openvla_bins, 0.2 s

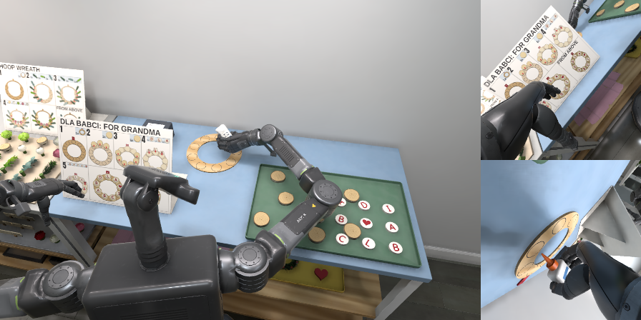R -55 -90 1238, -51 -40 76, -74 66 -15, 38, tips 16 19 124, 21 71 125, 4 71 125, -13 71 122, -28 68 109. L -531 144 899, 4 68 73, -52 64 -57, 96, tips 15 12 123, 21 -106 124, 4 -106 125, -13 -107 122, -28 -104 102. Base. Camera 880, -1 -70 -71

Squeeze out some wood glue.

127 132 132 128 128 128 60 128 128 128 128 128 128 128 128 128 128 128 128 128 128 128 128 128 128 128 128 128 255 128 128 128 128 128 128 128 128 128 128 128 128 128 128 128 128 128 128
